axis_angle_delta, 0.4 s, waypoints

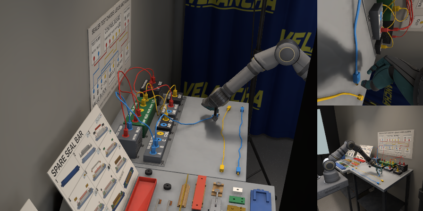R 528 -184 37, -36 -61 -71, 86 -51 0, 12, tips 12 22 105, 13 57 106, 5 37 62. Base. Camera 453 1684 969, 15 -88 -44, -98 -19 3

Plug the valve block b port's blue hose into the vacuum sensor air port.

position: -0.3 0.7 -2.2; rotation: 0.00 0.00 -1.00 9.9; gripper: 0.9; thumb: 0.0 0.4 0.0; index: 0.0 -0.4 0.0; middle: 0.0 0.0 0.0
base: 0.0 0.0 0.0
